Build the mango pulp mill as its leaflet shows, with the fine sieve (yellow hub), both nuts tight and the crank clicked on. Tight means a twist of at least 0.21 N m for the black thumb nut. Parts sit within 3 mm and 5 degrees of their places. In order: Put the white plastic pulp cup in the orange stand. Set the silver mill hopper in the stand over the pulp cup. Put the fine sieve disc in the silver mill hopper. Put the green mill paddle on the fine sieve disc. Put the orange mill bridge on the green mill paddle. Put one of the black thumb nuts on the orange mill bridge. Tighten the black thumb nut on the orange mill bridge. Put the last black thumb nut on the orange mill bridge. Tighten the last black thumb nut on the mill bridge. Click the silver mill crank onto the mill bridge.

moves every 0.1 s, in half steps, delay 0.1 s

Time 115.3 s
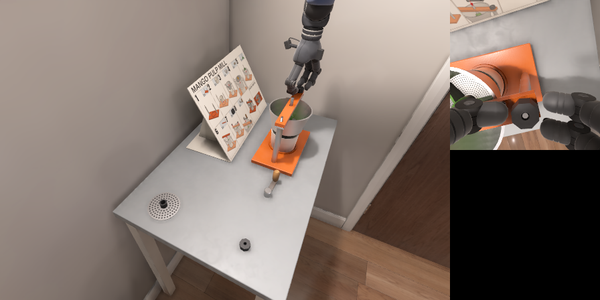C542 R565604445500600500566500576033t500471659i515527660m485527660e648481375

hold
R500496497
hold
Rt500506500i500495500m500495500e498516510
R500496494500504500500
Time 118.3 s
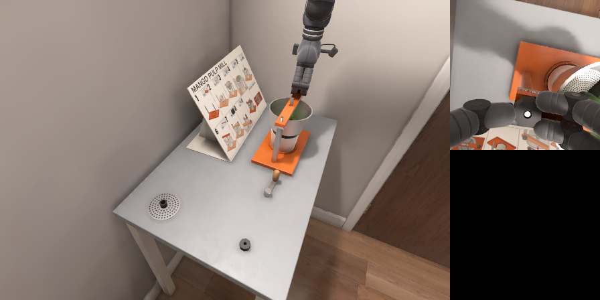C542 R567604445500600500457500410018t500479658i515520660m485520660e658506387

R499494499500596500500i500493497e493506501
R499494499500596500500e493504501
R499494499500596500500e493504501
R499494499500596500500e493506501
R499494499499596501500e493504501
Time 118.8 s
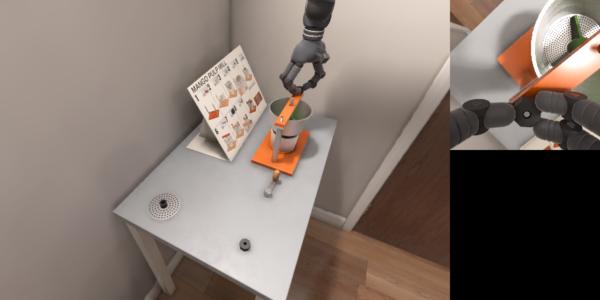C542 R567604444501600500401501486018t500479658i515519660m485519660e659507388

R497494497499594501500e494502500
R497494497500594500500e494504500
R497494497500596500500e493506501
R497494497500596500500e493504501
R497494497500596500500e493504501
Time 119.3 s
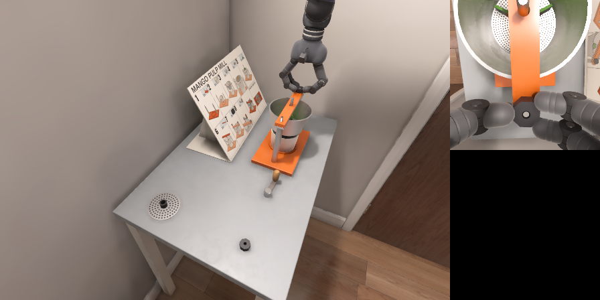C542 R567604444500600500422500562018t500478658i515518660m485519660e659507388

R497494497500596500500e493506501
R496494496499594501500e493506501
R496494496499588501500e493504501
R497494497500556500500
hold
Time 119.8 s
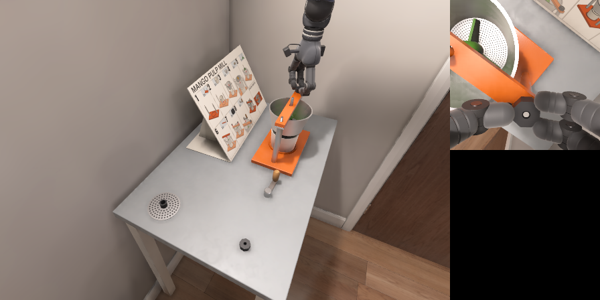C542 R566604444500600499497501600018t500478658i515518660m485519660e659507388

hold
hold
R499494496501496501500t500503499i500497499m500497499e492496500
R499494496501492501500t500501500i500499500m500499500e494490497
R499494496500488500500t500498500i500502500m500502500e490494498
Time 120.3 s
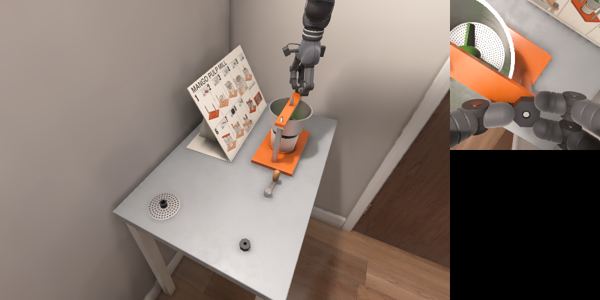C542 R566604444500600500495500600019t500478658i515519660m485519661e659506387

R497496497500484500500t500497500i500503500m500503500
R497494497500468500500t500496500i500504499m500504499
R502494496501450499500t500495500i500506500m500506500
R503492497501428499500t500497500i500505500m500506499e492488494
R503492497500410500500m500503500e490482493
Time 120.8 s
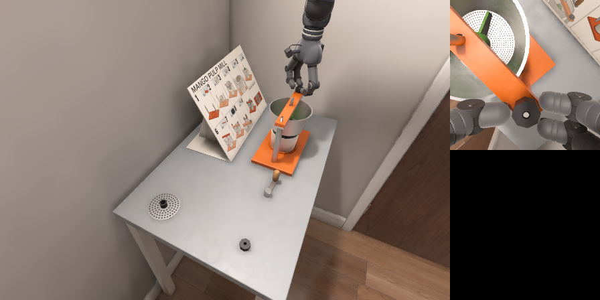C542 R566604444500600500465500594029t500473658i515524660m485525660e658504387

R501494499500404500500e490482493
R503496500501402499500
R503498500501402499500
R501498499500402500500e486482491
R500496500500402500500
